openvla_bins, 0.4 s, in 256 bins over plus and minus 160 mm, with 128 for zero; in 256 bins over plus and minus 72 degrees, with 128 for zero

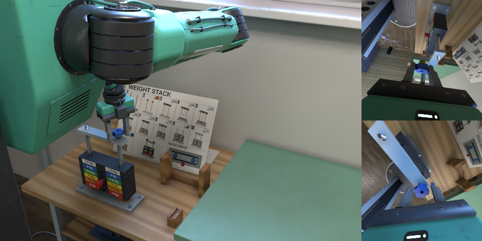R -202 45 1247, 1 88 48, 81 -29 52, 48. L -378 -15 1254, 56 82 9, 50 -42 76, 35. Base. Camera 920, -1 -87 -48

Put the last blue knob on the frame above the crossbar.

128 128 129 128 182 158 20 128 128 128 128 128 128 1 128 128 128
